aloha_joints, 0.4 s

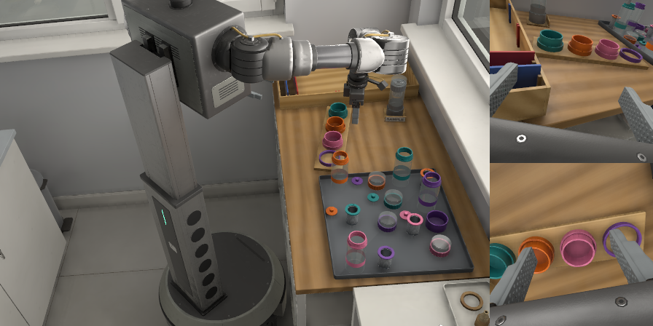R joints 83 38 -105 99 -71 -9 22, 501 -286 166, 0 0 -100, -80 -60 0, 79. L joints 4 31 -26 90 -41 17 16, 447 123 113, 38 -91 -17, -92 -39 0, 110. Torso joints 911. Base. Camera -691 -1180 1305, 45 59 -68, 74 -67 -9
[0.071, 0.543, -0.453, 1.569, -0.723, 0.304, 0.272, 1.00, 1.444, 0.671, -1.833, 1.722, -1.245, -0.151, 0.391, 0.72, 0.911, 0.000, 0.000, 0.000]

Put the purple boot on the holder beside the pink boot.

[0.071, 0.542, -0.453, 1.568, -0.723, 0.303, 0.272, 1.00, 1.520, 0.924, -1.855, 1.813, -1.260, -0.104, 0.536, 0.67, 0.912, 0.000, 0.000, 0.000]
